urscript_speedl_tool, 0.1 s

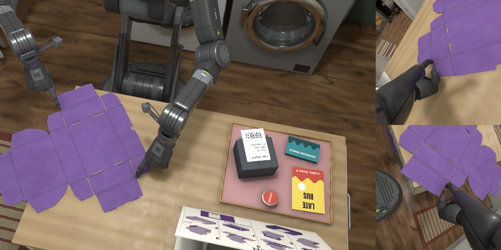R -454 1142 788, -18 89 41, 35 45 -82, 0, tips 31 83 87, 26 144 96, 6 41 64, -9 38 58, -21 37 54. L -36 1155 509, 17 96 21, 61 -27 74, 0, tips 31 -83 87, 29 -140 100, 5 -41 63, -10 -38 58, -21 -38 55. Base. Camera 1988, 4 87 48, 100 -5 0

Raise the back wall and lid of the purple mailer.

speedl(in_tool([0.063, -0.107, 0.043, 0.13, -0.11, -0.18]), a=5) # right
rq_move(255) # right
set_thumb([0.000, 0.000, 0.000]) # right
set_index([0.000, 0.000, 0.000]) # right
set_middle([0.000, 0.000, 0.000]) # right
set_ring([0.000, 0.000, 0.000]) # right
set_little([0.000, 0.000, 0.000]) # right
speedl(in_tool([0.090, -0.061, -0.024, 0.00, 0.00, 0.00]), a=5) # left
rq_move(255) # left
set_thumb([0.000, 0.000, 0.000]) # left
set_index([-0.011, -0.041, -0.038]) # left
set_middle([0.000, 0.000, 0.000]) # left
set_ring([0.000, 0.000, 0.000]) # left
set_little([0.000, 0.000, 0.000]) # left
set_base([0.000, 0.000, 0.00])
